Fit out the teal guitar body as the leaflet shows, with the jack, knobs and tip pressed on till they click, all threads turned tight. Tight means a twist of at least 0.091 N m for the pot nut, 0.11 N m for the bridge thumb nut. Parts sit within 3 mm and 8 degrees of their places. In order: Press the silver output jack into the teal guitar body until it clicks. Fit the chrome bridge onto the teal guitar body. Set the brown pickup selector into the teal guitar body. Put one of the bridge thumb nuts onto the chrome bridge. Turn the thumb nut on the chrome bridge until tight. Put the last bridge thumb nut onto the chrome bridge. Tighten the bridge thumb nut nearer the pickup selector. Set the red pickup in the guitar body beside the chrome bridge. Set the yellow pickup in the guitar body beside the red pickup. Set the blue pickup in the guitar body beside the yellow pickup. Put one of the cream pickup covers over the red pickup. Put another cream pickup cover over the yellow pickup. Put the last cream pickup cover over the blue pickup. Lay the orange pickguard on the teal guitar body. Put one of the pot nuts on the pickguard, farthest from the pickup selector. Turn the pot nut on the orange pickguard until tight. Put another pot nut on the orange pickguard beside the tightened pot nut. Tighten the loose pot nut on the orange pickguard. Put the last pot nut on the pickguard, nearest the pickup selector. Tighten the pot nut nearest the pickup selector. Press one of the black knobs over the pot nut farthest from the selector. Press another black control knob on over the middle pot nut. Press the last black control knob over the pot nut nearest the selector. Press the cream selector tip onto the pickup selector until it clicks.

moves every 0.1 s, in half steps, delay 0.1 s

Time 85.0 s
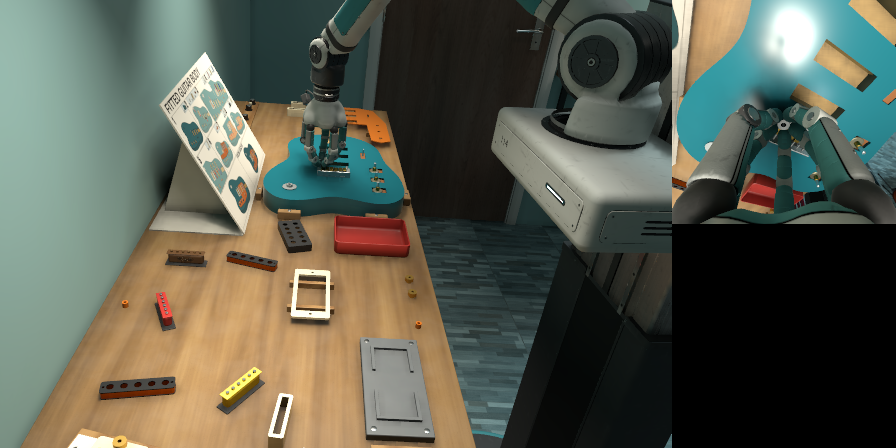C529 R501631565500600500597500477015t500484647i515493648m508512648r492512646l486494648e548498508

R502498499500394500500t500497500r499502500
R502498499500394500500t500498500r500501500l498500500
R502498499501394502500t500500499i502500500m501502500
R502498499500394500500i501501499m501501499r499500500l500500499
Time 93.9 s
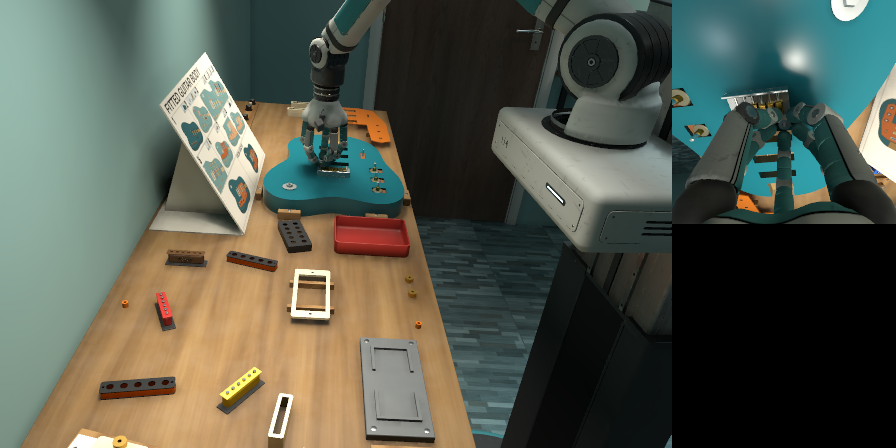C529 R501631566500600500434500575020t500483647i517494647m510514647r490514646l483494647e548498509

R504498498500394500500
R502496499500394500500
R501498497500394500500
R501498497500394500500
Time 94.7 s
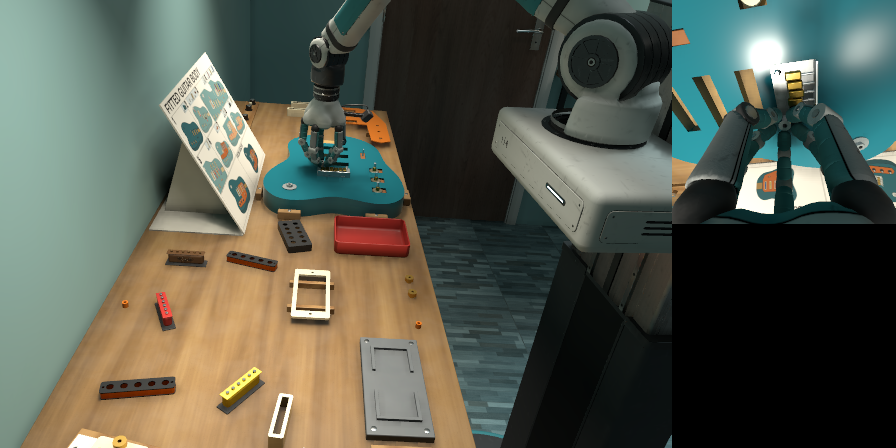C529 R501631566500600500424500435020t500483647i517494647m510514647r490514646l483494647e548498509

R502496499500394500500
R502498499500394500500
R502498499500394500500
R504498498500394500500
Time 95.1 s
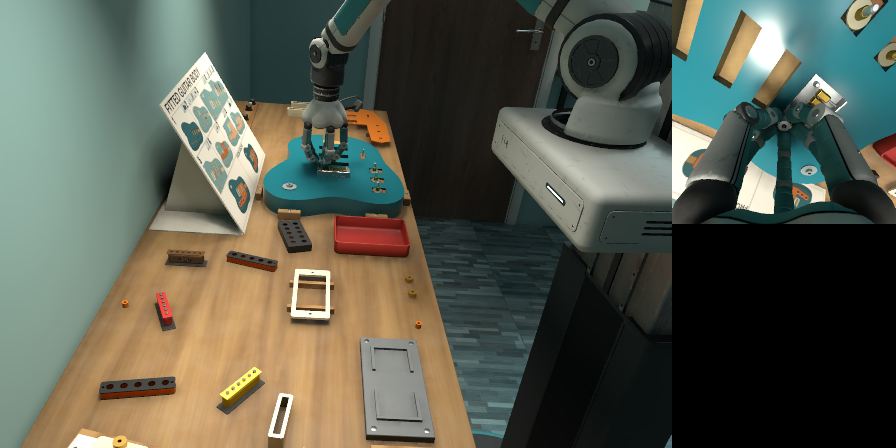C529 R501631566500600500482500402020t500483647i517494647m510514647r490514646l483494647e548498509

R502498499500404500500
R502498499500442500500
hold
R503496496501496502500
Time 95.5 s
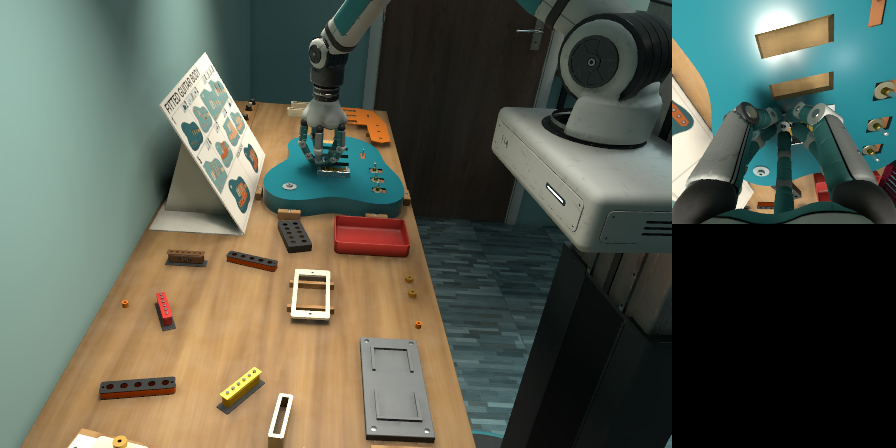C529 R501631566500600500544500410020t500483647i517494647m510514647r490514646l483494647e548499509

hold
hold
R502500499t500502500i498501500m499498500r501499500l502501500
R501500497t500505500i495502500m497496500r502496500l505502500
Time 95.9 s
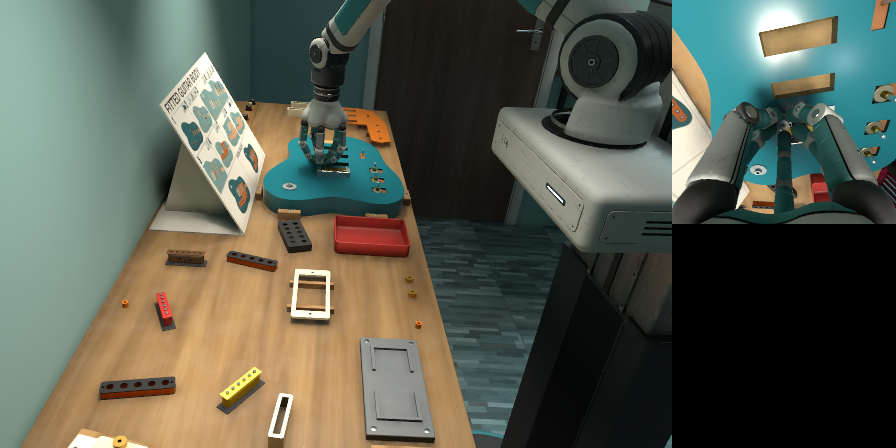C529 R501631566500600500546500411020t500483647i517494647m510514647r490514646l483494647e548498508

Rt500505500
R501498497t500505500i495502500m497496500r502496500l501500500
Rt500500499i499500499m499499499
R504502498500508500500t500504498i494502497m497496497r503496498l506502497
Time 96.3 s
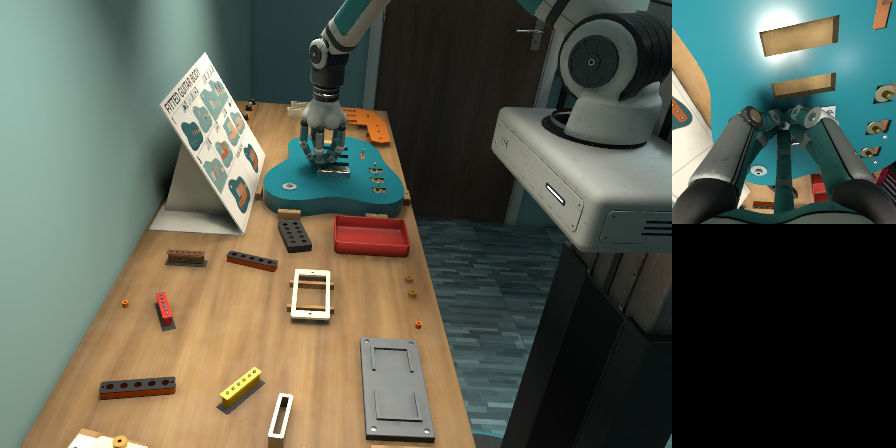C529 R501631566500600500545500411013t500486648i514496648m508512647r491512647l486495647e548498508

R502502499500544500500t500506497i493502496m496494496r504495496l509503496
R502500499500582500500t500506497m496495497l508503496
R502500499500602500500
R503500496500608500500
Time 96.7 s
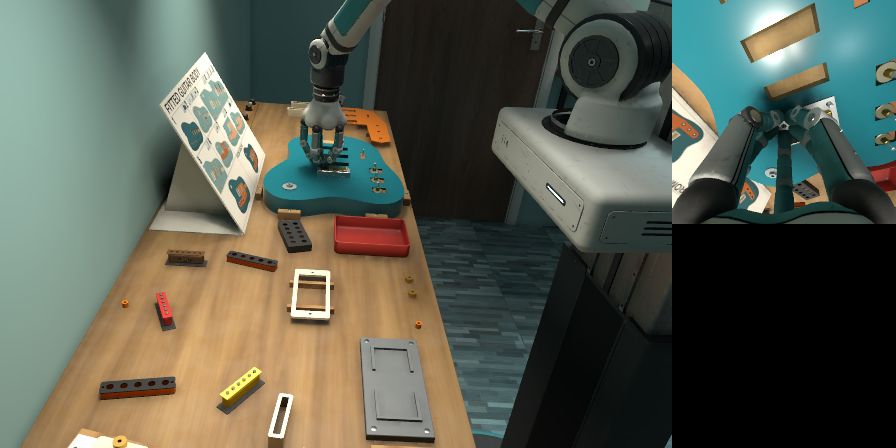C529 R501631566500600500517500401012t500487647i513496647m509511647r492511646l487496647e548498509

R503500496500608500500m495496497
R503500496500606500500r502494497
R504500498500606500500
R502500499500606500500
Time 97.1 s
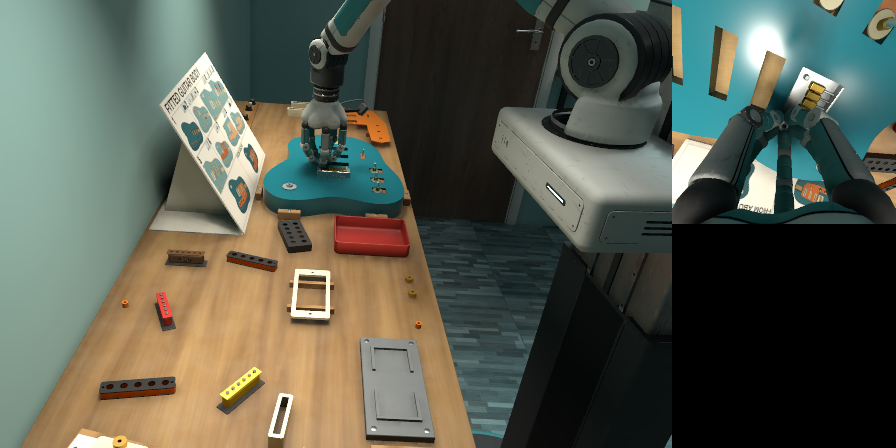C529 R501631566500600500442500418012t500487647i513496647m509510646r492511646l487496647e548499509

R502500499500606500500
R501500497501606502500i495505497m494497497l507501497
R502500499501608502500
R502500499500608500500
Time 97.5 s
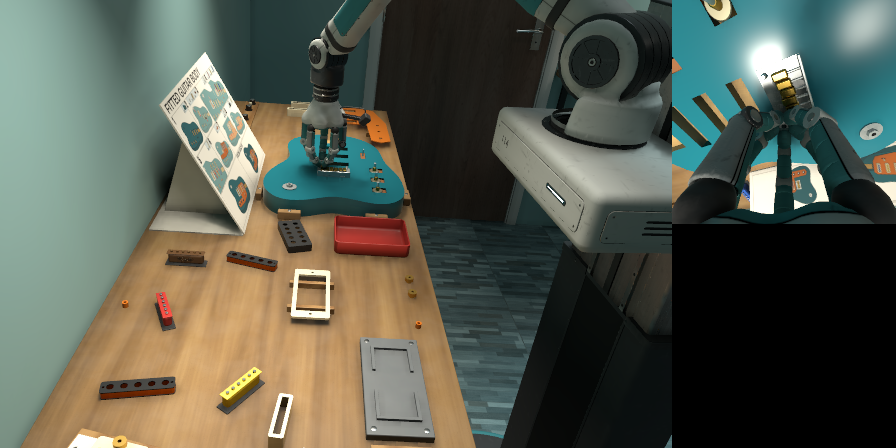C529 R501631566500600500400500492012t500487647i512495646m508511647r492512646l486496647e548498509

R502500499500606500500
R502500499500606500500
R502500499501606502500
R502500499501606502500
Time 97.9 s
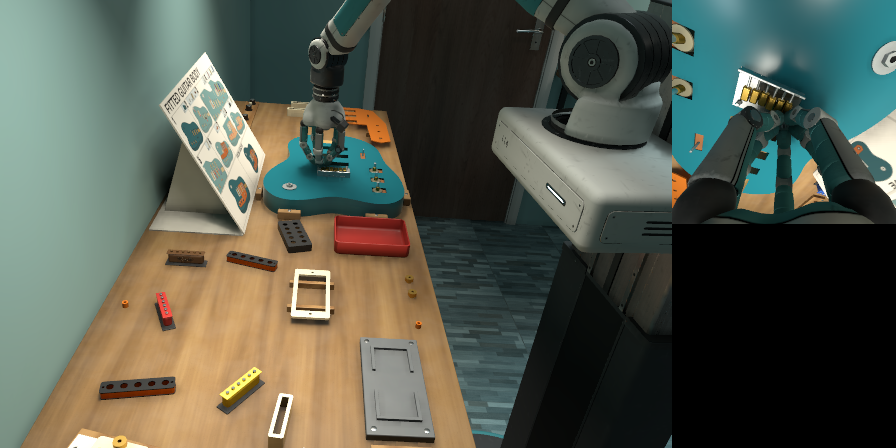C529 R501631566500600500418500557012t500487646i512496647m508512647r492512647l487496647e548499509

R502500499500606500500
R502500499500606500500
R502498499500606500500
R504498498501606502500
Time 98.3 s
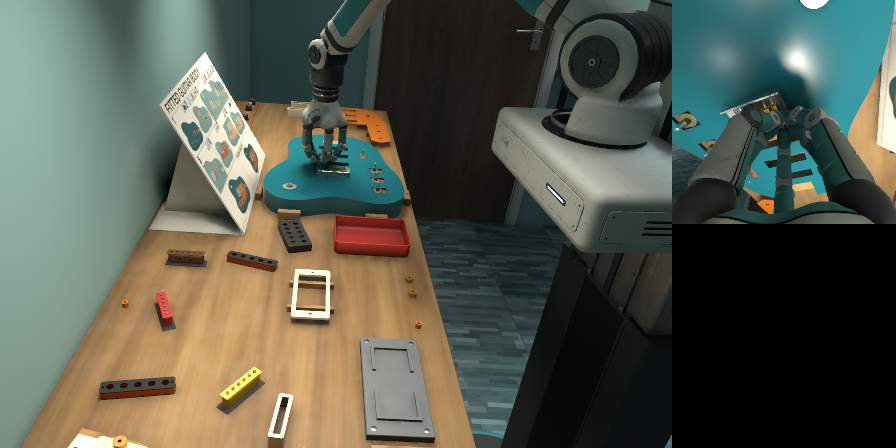C529 R501631566500600500491500600012t500487646i513497647m508512647r492511646l487496647e548499509

R504500498501608502500
R504500498500608500500t500504498m495495496l508497496
R504500498500606500500
R504498498500606500500r503495497l507494498
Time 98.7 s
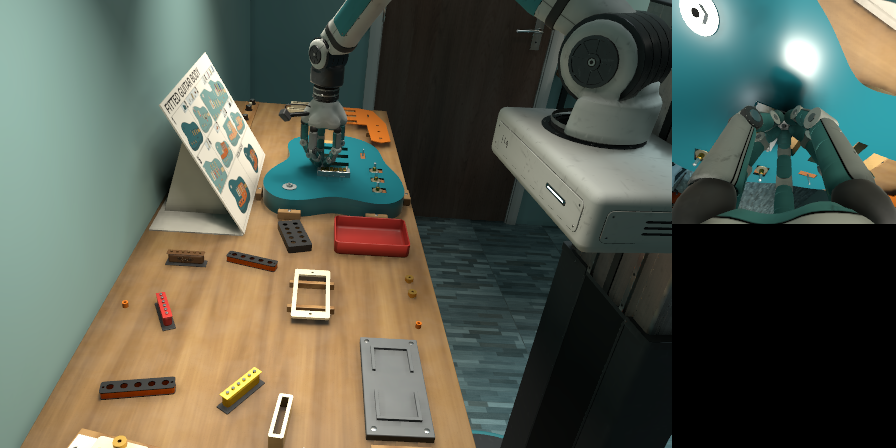C529 R501631566500600500564500577012t500486647i513496647m508511646r492511646l487499646e548499509

R504498498500606500500
R503498496500606500500
R501500497501606502500
R501500497503606501500
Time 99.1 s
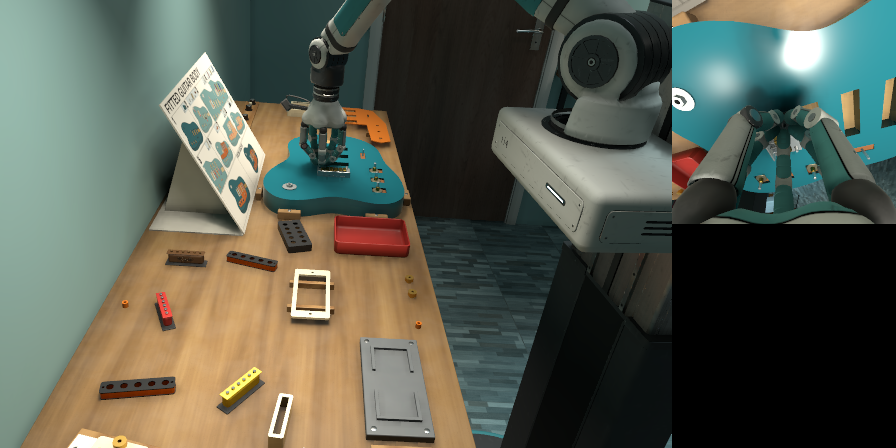C529 R501631566500600500599500510012t500486647i513496647m508511646r492511646l487497647e548499509

R502500499502606499500
R502500499500596500500
R502498499500558500500
R502498499500522500500i493503496m496496498r504497497l508498496
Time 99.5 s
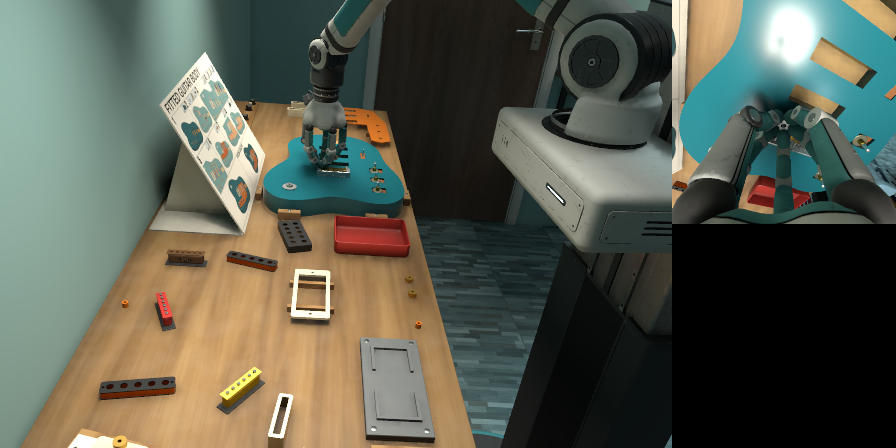C529 R501632566500600500585500447011t500486647i513496647m507511646r492510646l487496647e548499509

hold
hold
R501494497t500504498i495501497m498497498r503498498l506499497
R501490497501492502500t500501499i499500499m499499499r501499499l502500499
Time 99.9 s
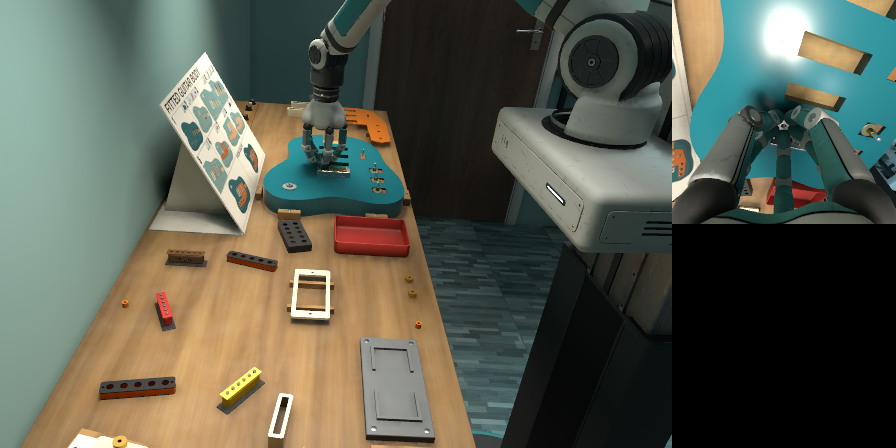C529 R501631566500600500579500439012t500486647i513497647m508511647r492511646l486496647e548499509

R502490499501456502500t500499500i501500500m500501500r499500500l499500500
R502492499500418500500
R504496498500398500500t500499500m501501500r499501500l499500500
R503500496500394500500t500498500i501499500r499502500l498499500
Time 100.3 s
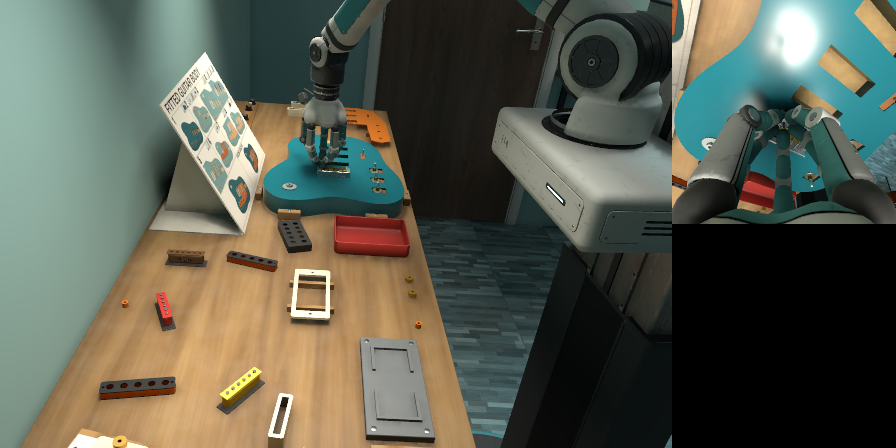C529 R501630566500600500597500475013t500485647i514496647m508512647r491511646l486496647e548498508

R502498499500394500500t500497500i503499500m502502500r499503500l497499500
R502498499500394500500r500501500
R502498499500394500500i502499500
R504498498500394500500r500500501
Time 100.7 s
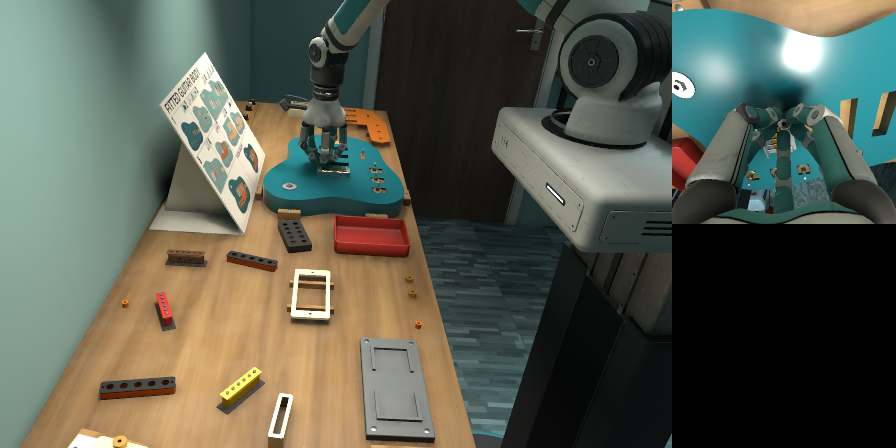C529 R501631566500600500586500551018t500482647i517496647m509514647r490513646l483495647e548498508

R501498497500394500500r500501501
R502498499500394500500m501500500
R502498499500394500500i500499500r500501500
R504498498500394500500
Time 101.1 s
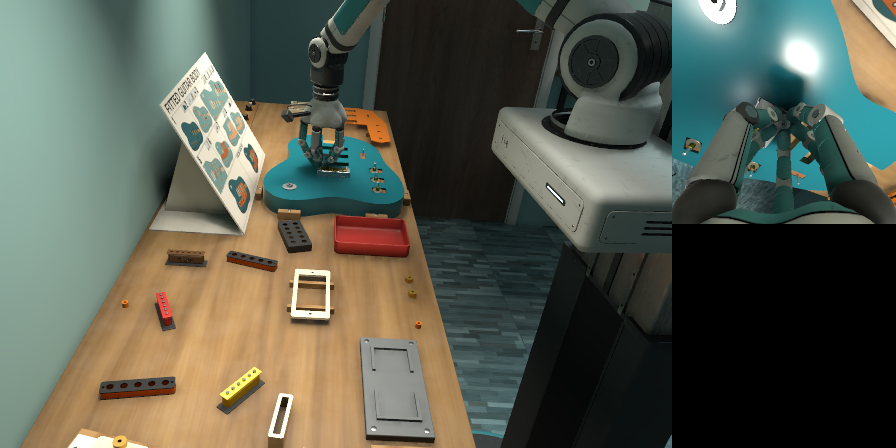C529 R501631566500600500525500597019t500482647i517495647m510514647r490513647l483495647e548498508

R503498496500394500500l501500500
R502498499500394500500
R502498499500394500500
R502498499500394500500
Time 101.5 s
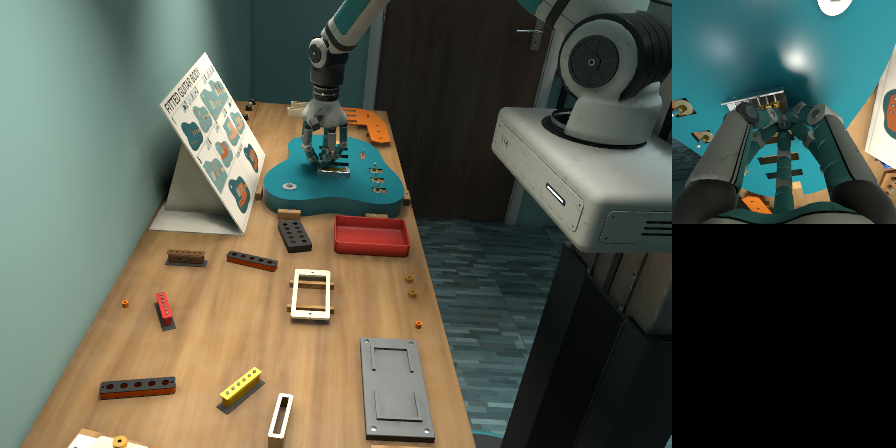C529 R501631566500600500450500587019t500482647i517494647m510514647r490514647l483495647e548498508

R501498497500394500500
R501498497500394500500
R504498498500394500500
R504498498500394500500
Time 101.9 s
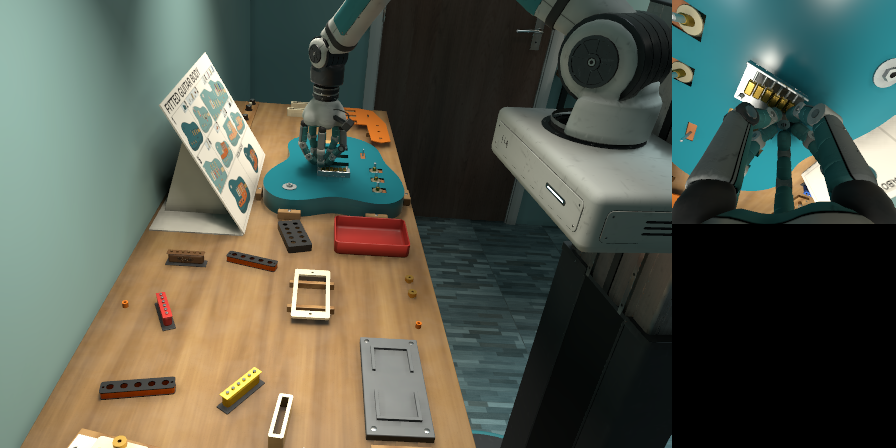C529 R501631566500600500404500526019t500482647i517494647m510514647r490514647l484495647e548498508

R502496499500394500500
R502496499500394500500
R502498499500394500500
R502498499500394500500
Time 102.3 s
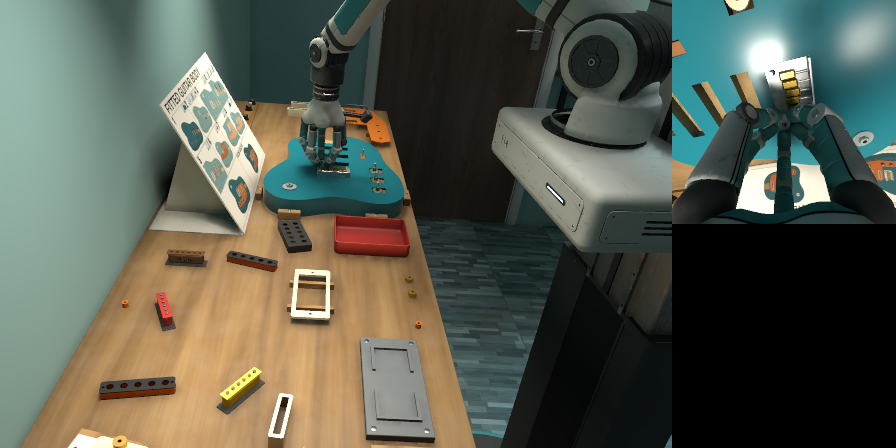C529 R501631566500600500413500451019t500482647i517494647m510514647r490514647l484495647e548498508

R501498497500394500500
R503498496500396500500
R504498498501396502500
R502498499501394502500
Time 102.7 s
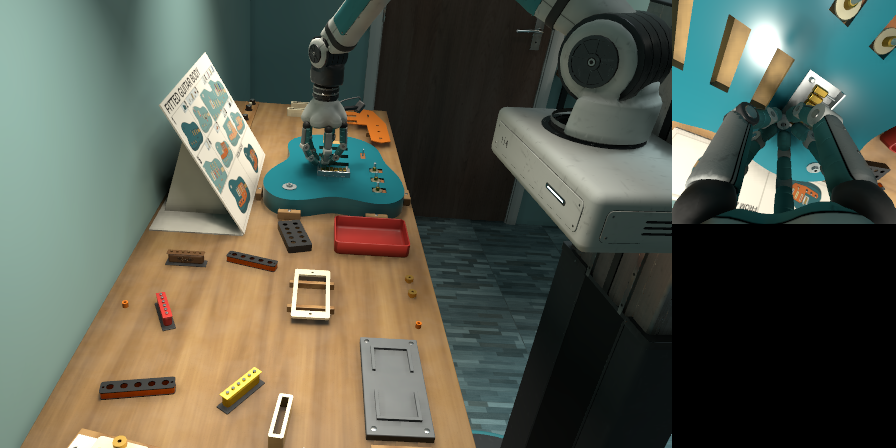C529 R501631566500600500472500404019t500482647i517494647m510514647r490514647l484495647e548498509

R502498499500394500500
R501498497502404499500
R502498499500442500500
R504496498500478500500
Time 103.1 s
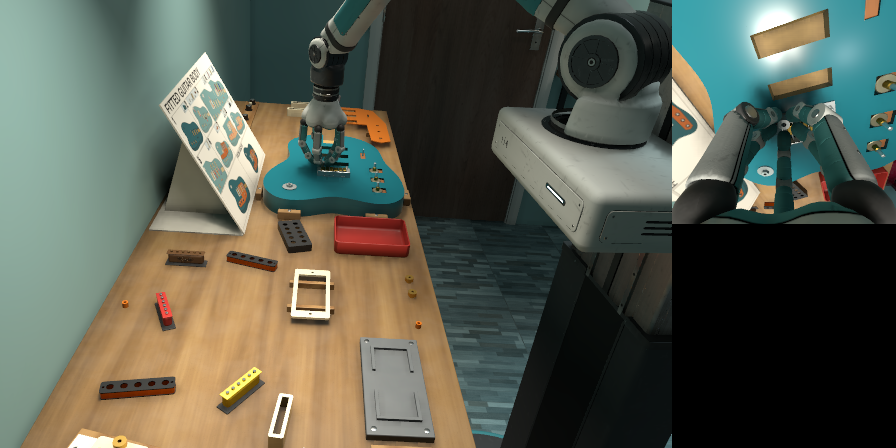C529 R501631566500600500544500410019t500482647i517494647m510514647r490514647l484495647e548498508

R504498498
hold
Rt500503500i497501500m499498500r501498500l503501500
R502498499t500506500i494502500m497496500r503496500l505502500
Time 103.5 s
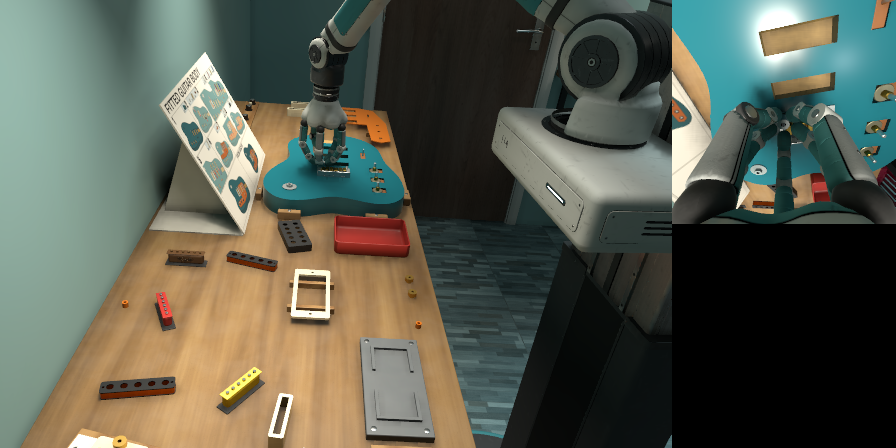C529 R501631566500600500545500411019t500483647i517494647m510514647r490514647l484495647e548498508

Rl506502500
R504500500t500502500i494502500m496496500r503496500l506502500
Rt500503498i497501498m498498498r502497498l504501498
R504502498t500506496i493503495m496494495r504493495l509502494
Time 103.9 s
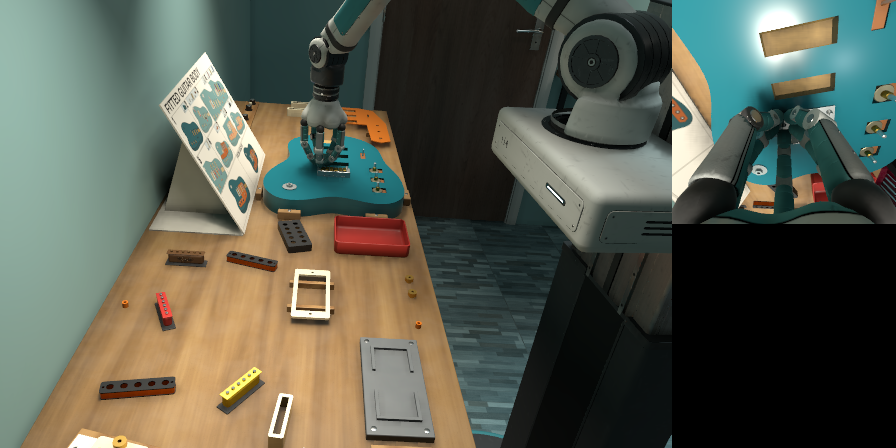C529 R501631566500600500545500411013t500486647i513496648m508511648r492512648l486496649e548498509

R504502498500510500500t500506497m497494496
R504502498501548502500r504494496
R504500498501588502500i494502497l508502496
R504500498500606500500
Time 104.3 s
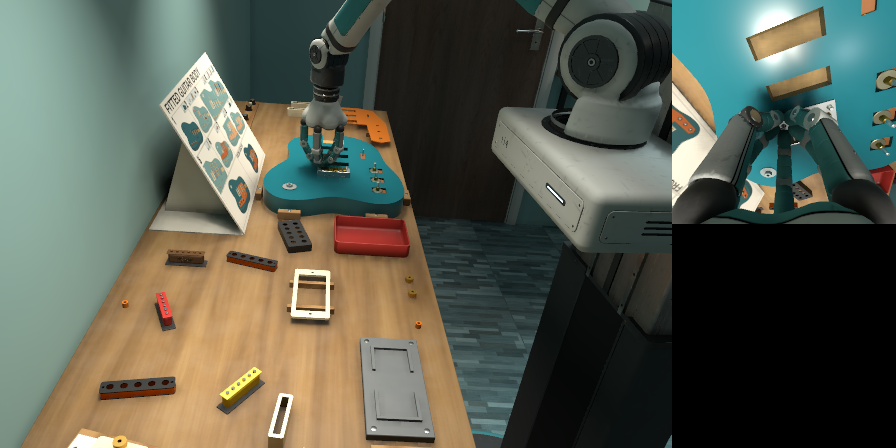C529 R501631566500600500524500403012t500487647i512496647m508511646r492512647l487496647e548498509

R504500498500610500500
R504500498500610500500
R504500498500610500500
R504500498500608500500
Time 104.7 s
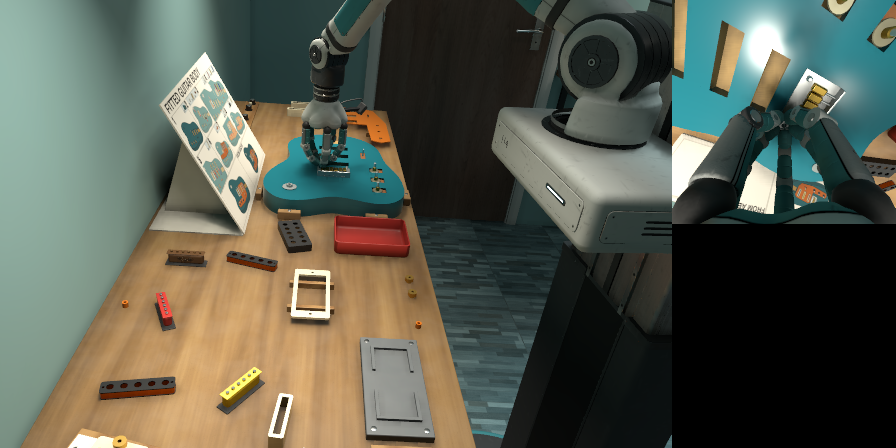C529 R501631566500600500448500415012t500487647i512495647m508511647r492512647l487497647e548498509

R504500498500608500500i494503497m495495497r502493497
R504500498500610500500
R504500498498610501500
R502500499501610502500
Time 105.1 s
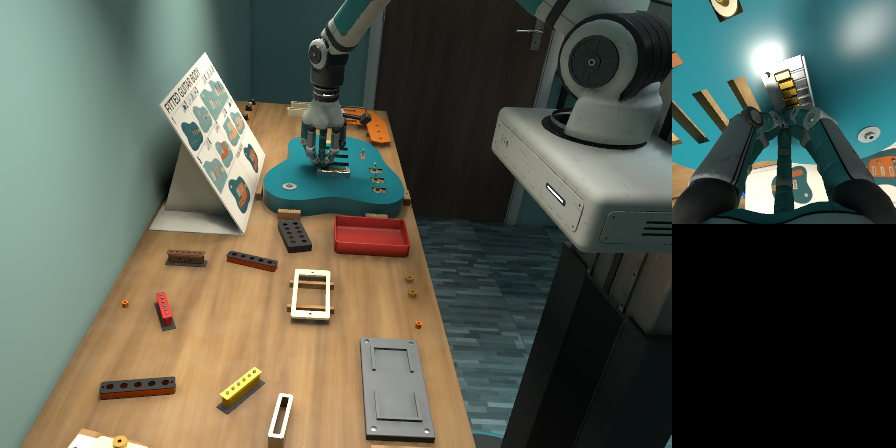C529 R501631566500600500403500477012t500487647i512496647m508511647r492512647l487497647e548498509

R502500499500610500500
R504500498500610500500
R504500500500608500500i494504496r502493496l508500496
R504500500500608500500
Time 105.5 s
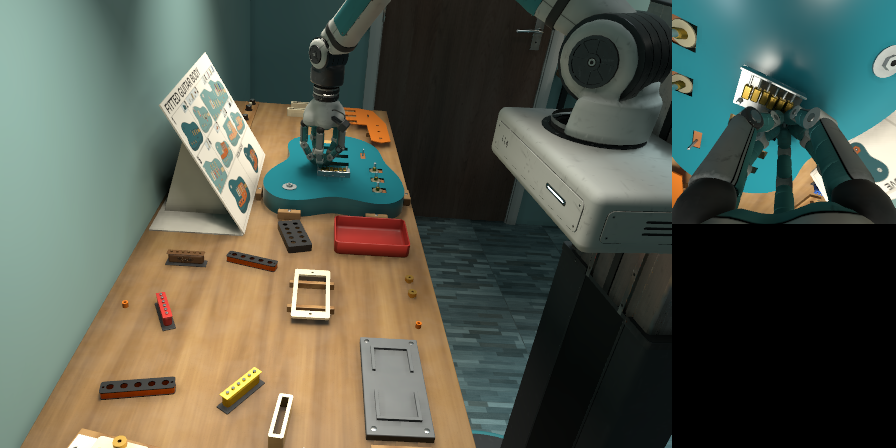C529 R501631566500600500416500554012t500487647i512495647m508511647r492512647l487497647e548498509

R504500500501610502500
R504500498501610502500
R504500498500610500500
R503500501500610500500
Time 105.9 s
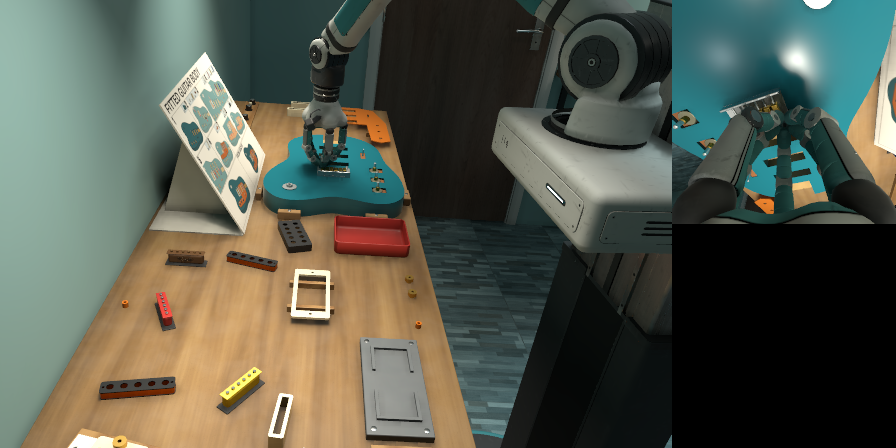C529 R501631566500600500479500598012t500487647i513496647m508511647r492511646l488496647e548498509

R504500500500608500500
R504500500501608502500
R504500500501610502500
R504500498500610500500
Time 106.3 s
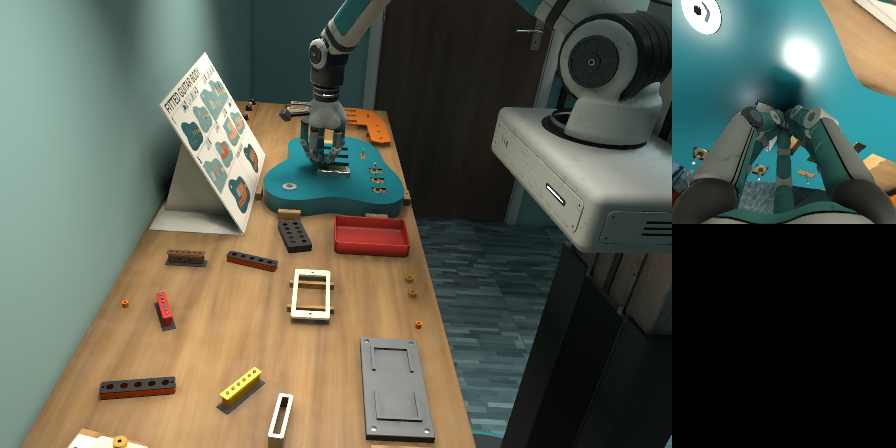C529 R501631566500600500555500584011t500486647i513495647m509510647r492511646l488496647e548498509

R504500498500610500500
R504500500500604500500i494505496m494496496r503495498
R504500500500570500500
hold
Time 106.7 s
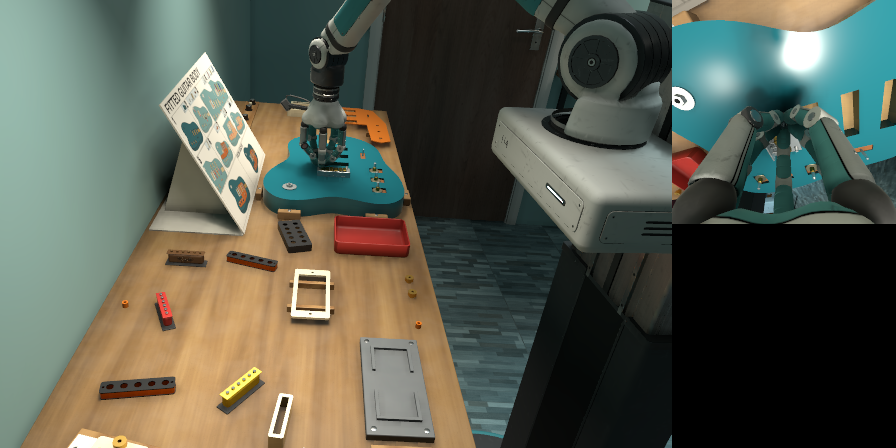C529 R501631566500600500597500524011t500486647i513495647m509510646r492510646l487497647e548498509

hold
hold
R504496498t500503499i497503498m497498498r501498499l505500498
R504492498501494502500t500501500i499500500m499500500r500499500l501500500
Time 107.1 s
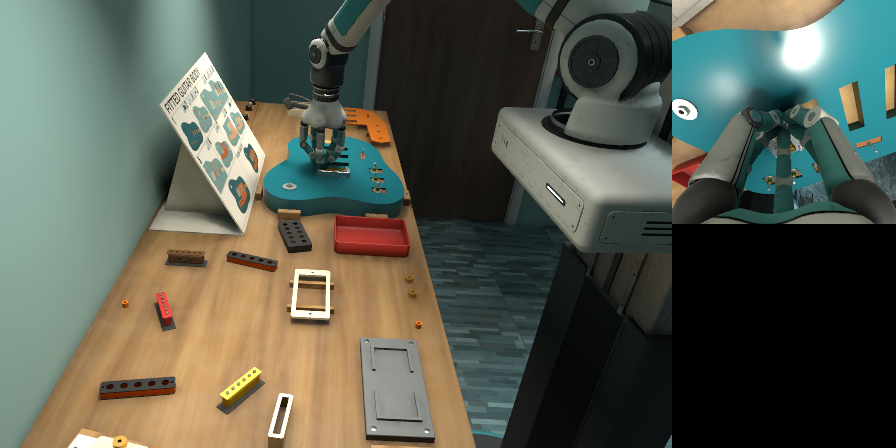C529 R501631566500600500598500519011t500486647i513495647m509510646r492510646l487497647e548499509

R504494500501458502500t500499500i501500500m500501500r500501500l499500500
R504496500500418500500m501501500r499501500
R502498499502396499500t500499499l499500499
R501498497500392500500i502499500m502501500r499502500l499500500
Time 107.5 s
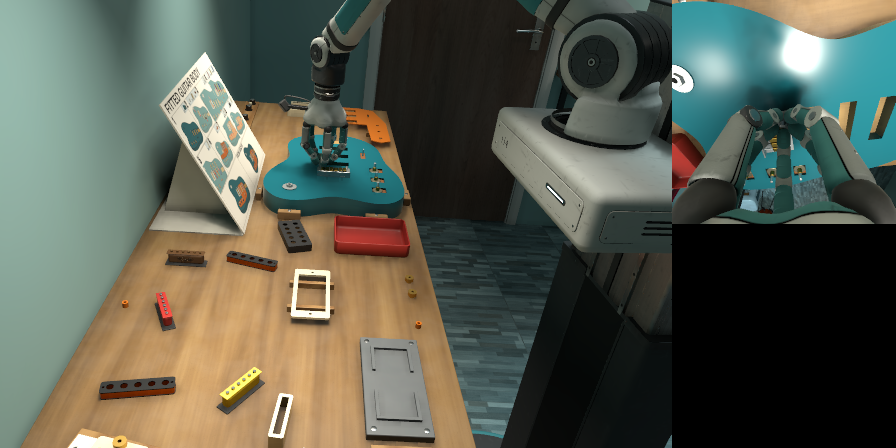C529 R501631566500600500577500563014t500484648i514495647m509511646r491511647l486496647e548498508

R501498497500392500500t500497499i503499500m502502500r498503500l496499500
R502498499500392500500r499502500l497499500
R502498499500392500500t500498500m501502500
R502498499500392500500
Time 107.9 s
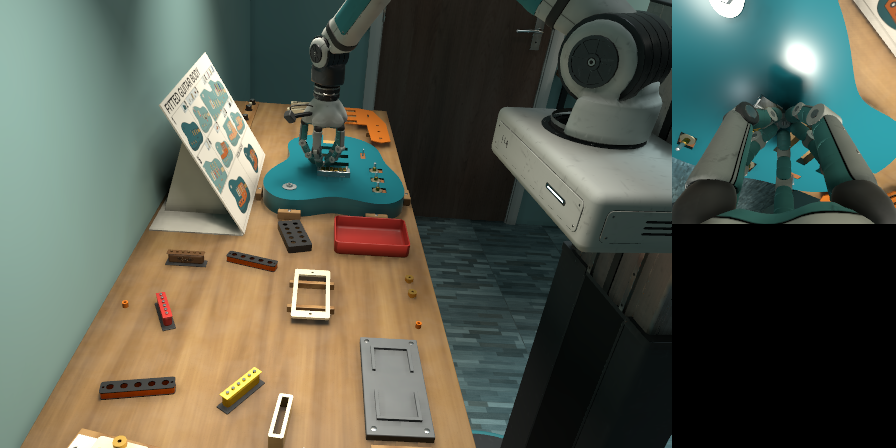C529 R501631566500600500509500600019t500482647i517494647m511512646r490513646l483495647e548498509

R504498498502392499500t500501500i500501500
R504498498502392499500m500501501
R501496497500392500500
R501498497500392500500m499501500l501499500
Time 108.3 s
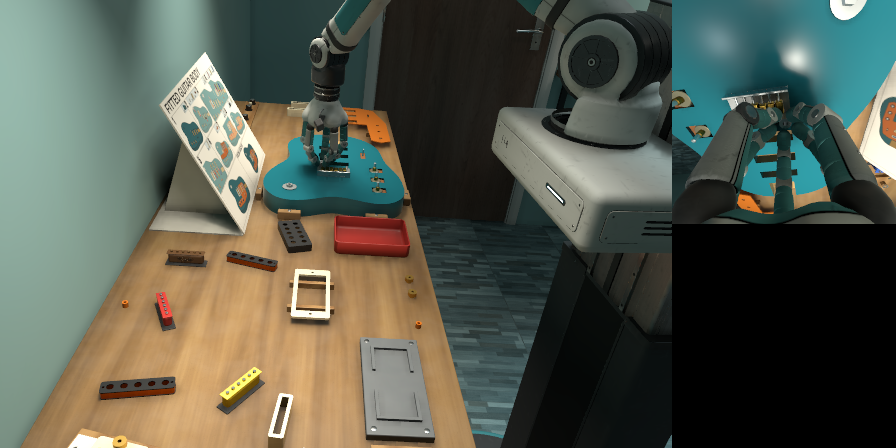C529 R501631566500600500435500576019t500482647i517495647m511514647r490513646l483495647e548498508

R502498499500394500500
R502498499500394500500
R502498499500392500500
R504498498500392500500
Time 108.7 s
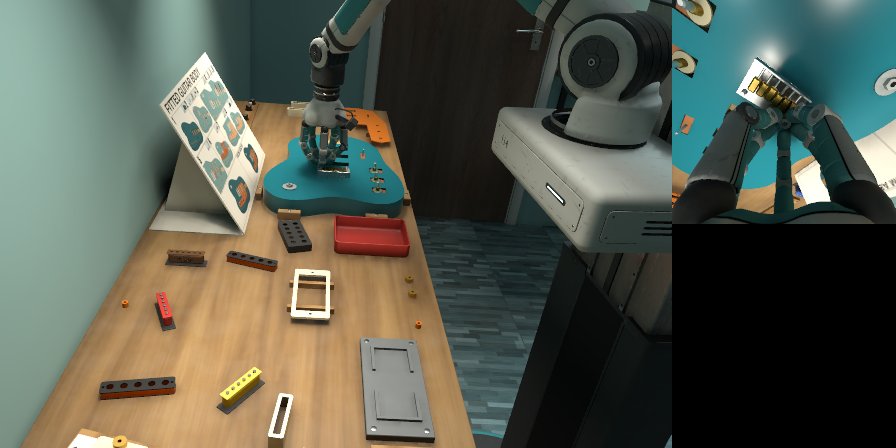C529 R501631566500600500402500517019t500483647i517495647m510514646r490513646l484494647e548498509

R504498498500392500500
R502498499502392499500
R501498497502392499500
R501498497500392500500
